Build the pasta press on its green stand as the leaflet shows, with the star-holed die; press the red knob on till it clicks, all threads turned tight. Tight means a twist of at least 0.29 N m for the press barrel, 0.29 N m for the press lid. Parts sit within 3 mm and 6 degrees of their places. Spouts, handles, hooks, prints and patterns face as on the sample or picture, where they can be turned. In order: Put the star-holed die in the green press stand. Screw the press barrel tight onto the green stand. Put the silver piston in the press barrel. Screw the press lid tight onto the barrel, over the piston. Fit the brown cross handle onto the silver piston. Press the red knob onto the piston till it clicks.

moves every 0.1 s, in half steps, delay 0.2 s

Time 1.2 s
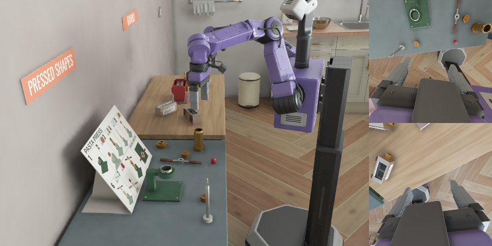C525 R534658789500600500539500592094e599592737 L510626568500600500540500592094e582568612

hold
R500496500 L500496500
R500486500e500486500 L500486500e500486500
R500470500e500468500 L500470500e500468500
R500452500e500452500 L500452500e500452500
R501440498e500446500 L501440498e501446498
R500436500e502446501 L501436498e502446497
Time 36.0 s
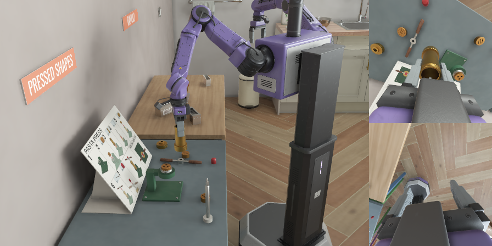C525 R612626830500600500580500560094e641560752 L487666587500600500517500401045e513559648

L454474381499486502500
L457490386499486502500
L460500399499488502500
L472510427499490502500
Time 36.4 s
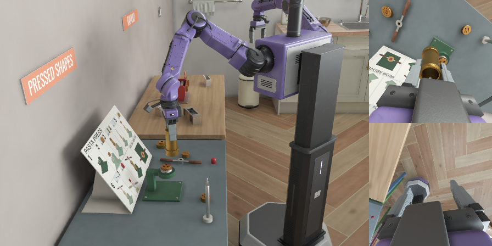C525 R612626830500600500580500560094e641560752 L479661566500600500525500403045e506564633

L480514456499492502500
L493512482
hold
hold
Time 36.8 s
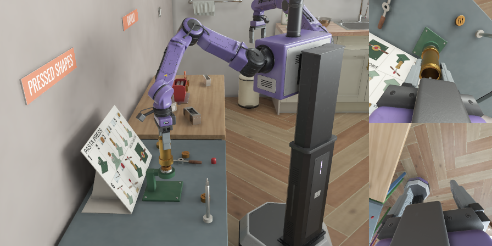C525 R611626830500600500580500560094e641560752 L475664556500600500530500405045e503568623

hold
hold
L500502500
L499510502
L500516503500498500500
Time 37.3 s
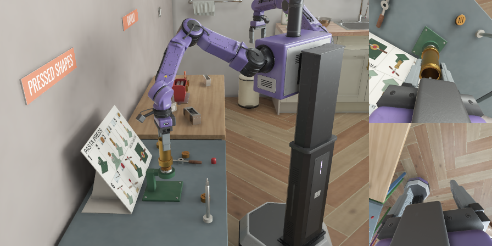C525 R612626830500600500580500560094e641560752 L475664556500600500530500405045e503568623

L502520501
L503520500
L503520500
L502514501
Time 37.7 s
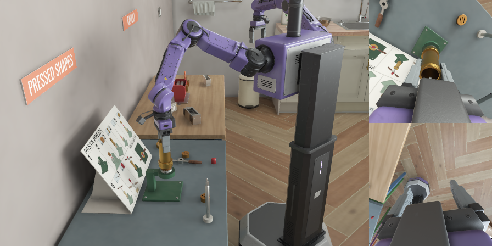C525 R612626830500600500580500560094e641560752 L475667556500600500531500405045e502570622

L502510501500508500500
L500506500500546500500e498506499
L500508500500588500500
L500508500500620500500
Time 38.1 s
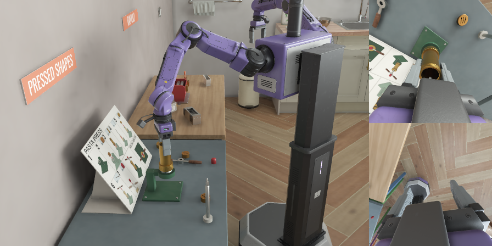C525 R612626830500600500580500560094e641560752 L475669556500600500529500404045e502570622

L500508500500630500500
L502508501500632500500
L502508501500632500500e507488488
L502508501500632500500e507490488
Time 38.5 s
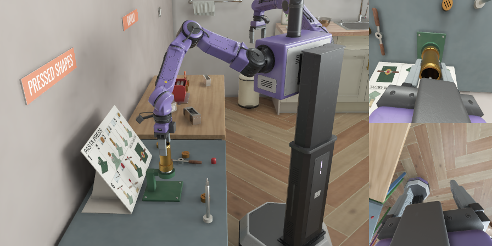C525 R612626830500600500580500560094e641561752 L475670556500600500461500408045e503569620

L500508503500634500500e505490486
L500508503500634500500e507488483
L500508503500634500500
L502508501500632500500
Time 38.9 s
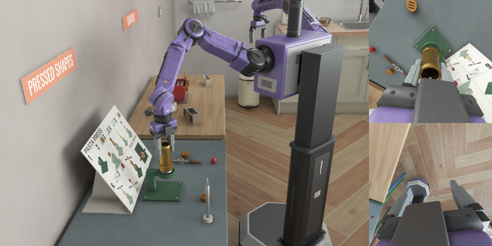C525 R612626830500600500580500560094e641560752 L475670556500600500406500465045e505566617

L502508501500632500500
L502508501500632500500
L500508503500632500500
L502508501500632500500e515488476
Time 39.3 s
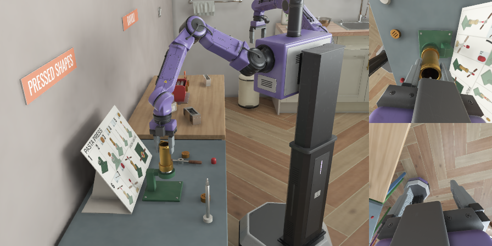C525 R612626830500600500580500560094e641560752 L475670556500600500410500544045e507563613

L502508501500632500500
L502508501500634500500e509494484
L502508501500634500500e507496488
L502508501500634500500e501500496
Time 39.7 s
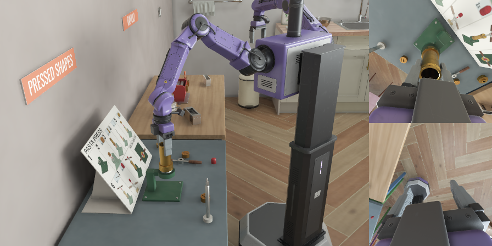C525 R612626830500600500580500560094e641561752 L475670556500600500479500598045e510561609

L502508501500632500500e497502500
L502508501500632500500e498502499
L502508501500632500500e500502497
L502508501500632500500e501502496
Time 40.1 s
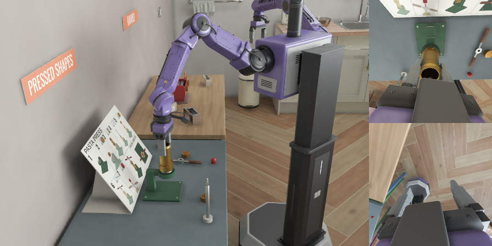C525 R612626830500600500580500560094e641560752 L475670556500600500548500588045e510561609

L502508501500632500500e500502497
L502508501500632500500e498502499
L502508501500634500500e504498491
L502508501500634500500e513492480
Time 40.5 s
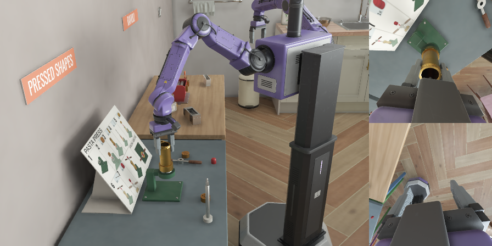C525 R612626830500600500580500560094e641560752 L475670556500600500599500517045e510561609

L502508501500626500500e517490470
L502508501500588500500
hold
hold
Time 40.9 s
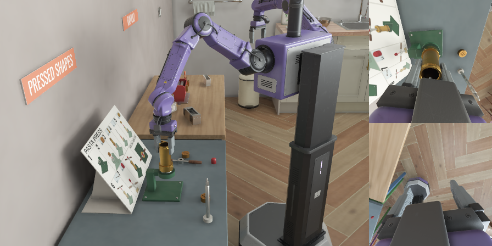C525 R612626830500600500580500560094e641560752 L475670556500600500587500451045e513559605

hold
L500502500
L502500501500502500511
hold
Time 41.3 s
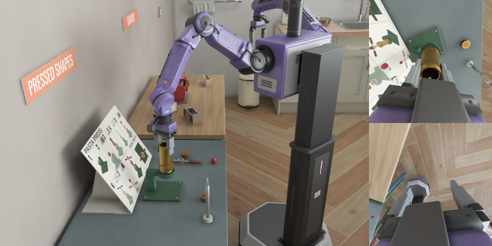C525 R612626830500600500580500560094e641560752 L475670556500600500581500442045e513559605

hold
hold
L500498500500492500500
L500500500500456500500
L498500499500414500500
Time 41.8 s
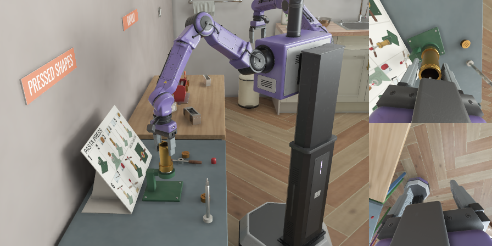C525 R612626830500600500580500560094e641560752 L475670556500600500581500441056e513558605

L500500500500382500500
L500500500500374500500e478518533
L500500500500372500500
L500500500500372500500
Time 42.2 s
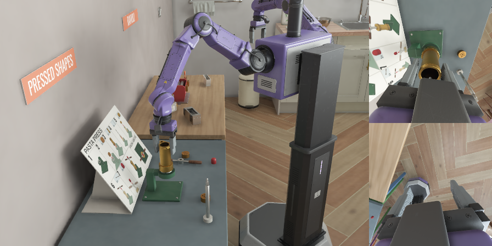C525 R612626830500600500580500560094e641560752 L475670556500600500599500489056e510560609

L500500500500372500500
L500500500500372500500
L500500500500372500500e483518527
L500500500500372500500
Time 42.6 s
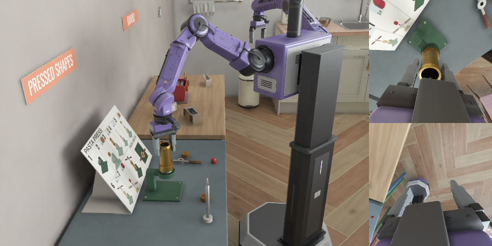C525 R612626830500600500580500560094e641561752 L475670556500600500578500562056e507563614

L500500500500372500500
L500500500500372500500
L500500500500372500500e489518519
L501500498500372500500
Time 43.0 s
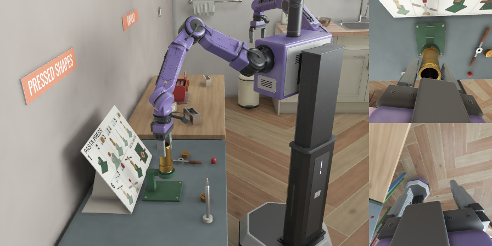C525 R612626830500600500580500560094e641560752 L475670556500600500511500599056e505566617

L501500498500372500500
L500498500500372500500
L500500500502372501500e490514513
L500500500500372500500
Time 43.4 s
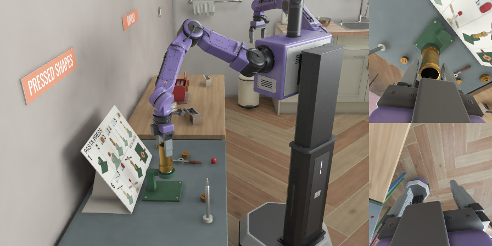C525 R612626830500600500580500560094e641561752 L475670556500600500430500571056e503569620

L500500500500372500500
L500500500500372500500
L500500500500372500500e496512509
L500500500500370500500
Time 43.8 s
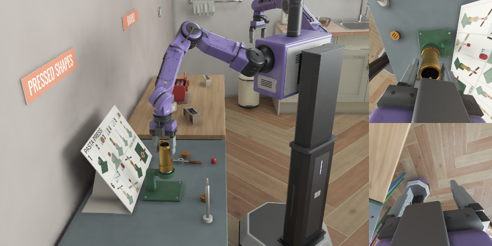C525 R612626830500600500580500560094e641560752 L475670556500600500401501510056e502571622

L500500500500372500500
L500500500499372502500
L500500500499372502500e494510511
L500500500500372500500
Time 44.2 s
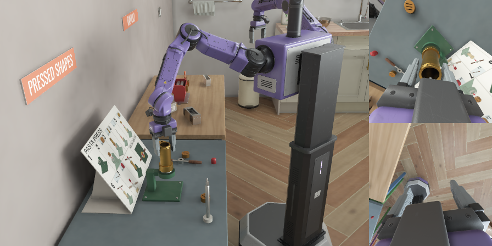C525 R612626830500600500580500560094e641561752 L475670556500600500423500436056e501573623

L500498500500372500500
L500500500500378500500
L500500500500414500500
hold
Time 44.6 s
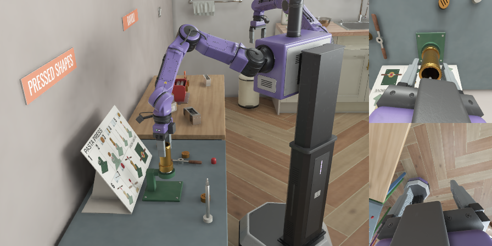C525 R612626830500600500580500560094e641560752 L475670556500600500491500400056e500574624

hold
hold
hold
L500500500500500500460
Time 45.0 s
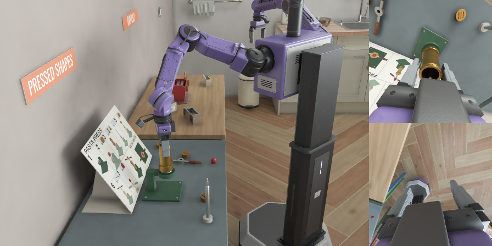C525 R612626830500600500580500560094e641560752 L475670556500600500519500402056e500574624

L500500500500500500460
L502500501500500500460
L502500501500500500490
L502500501500524500490e499504504
L502500501500566500490
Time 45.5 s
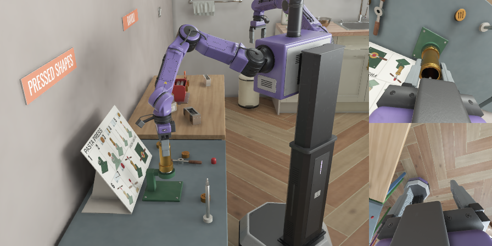C525 R612626830500600500580500560094e641560752 L475670556500600500519500402045e500574624

L502500501500604500500
L500500500500624500500e502494497
L500500500500628500500
L500500500500628500500
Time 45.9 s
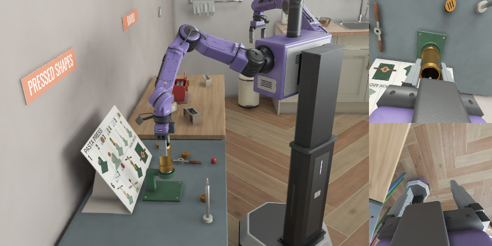C525 R612626830500600500580500560094e641561752 L475670556500600500468500405045e501574624

L500500500500628500500e504492495
L500500500500628500500
L500500500500628500500
L500500500500628500500e504490491
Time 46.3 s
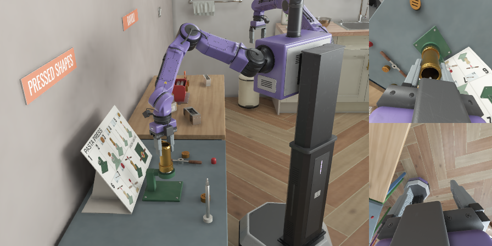C525 R612626830500600500580500560094e641560752 L475670556500600500410500456045e501573623

L500500500500628500500
L500500500500628500500
L500500500500628500500e506490489
L500500500500630500500
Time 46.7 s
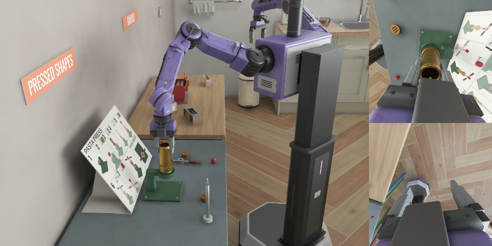C525 R612626830500600500580500560094e641560752 L475670556500600500405500532045e502570621

L500500500500630500500
L500500500500628500500e508488486
L500500500500628500500
L500500500500628500500
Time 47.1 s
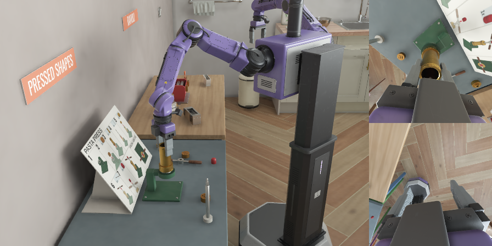C525 R612626830500600500580500560094e641560752 L475670556500600500457500590045e504568619

L500500500500628500500
L499500502500628500500e509486484
L499500502500628500500
L499500502500630500500
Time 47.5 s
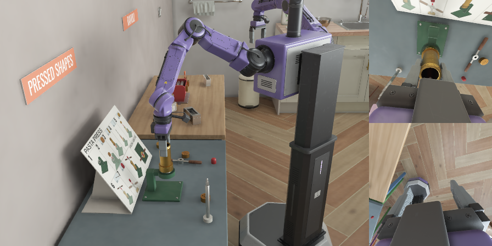C525 R612626830500600500580500560094e641560752 L475671556500600500533500594045e505565616

L499500502500628500500
L499500502500628500500e515486479
L499500502500628500500
L499500502500630500500
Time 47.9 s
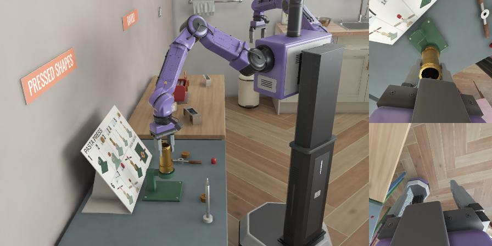C525 R612626830500600500580500560094e641560752 L475671556500600500594500534045e508563612

L499500502500628500500
L502500501500628500500e517484473
L502500501500604500500
L502500501500564500500
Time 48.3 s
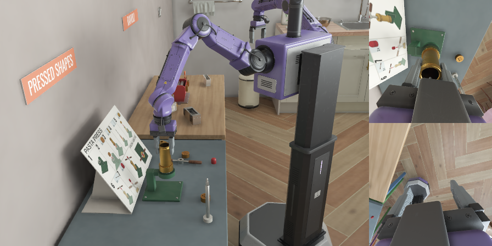C525 R612626830500600500580500560094e641561752 L475671556500600500594500466045e511560607

hold
hold
hold
L500500503500500500511
